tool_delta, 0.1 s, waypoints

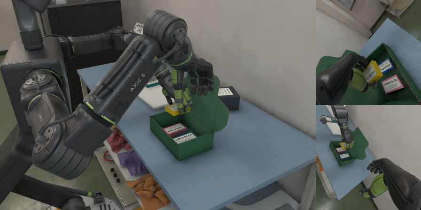R 66 315 613, 6 100 2, 54 -5 84, 67, tips 15 5 125, 21 88 125, 4 88 125, -12 88 122, -28 90 109. L 57 530 942, 24 95 18, -58 -1 82, 51, tips 16 -12 124, 21 -78 125, 4 -78 125, -12 -73 121, -27 -88 110. Base. Camera 1437, -2 48 88, 100 3 0

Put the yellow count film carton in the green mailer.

R500500499499500500499t500500500r500500500l500500500 L510458528505500514486t501480497i500512498m500507499r500500500l500499500 B500500500
